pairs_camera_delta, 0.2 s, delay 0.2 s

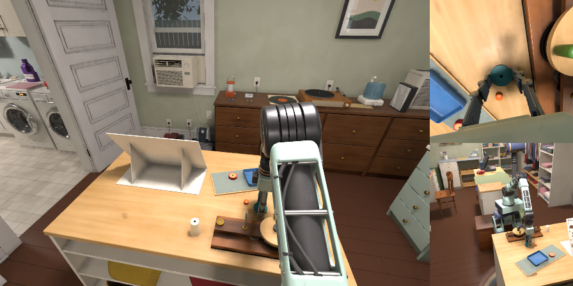R 194 262 837, -1 86 51, -17 51 -85, 56. Base. Camera 684, 0 -85 -52

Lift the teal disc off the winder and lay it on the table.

position x=+0 y=+3 z=+2 rotation rx=+0.0 ry=+0.3 rz=-0.5 grip=+17 | base forward=+0 left=+0 turn_left=+0.0
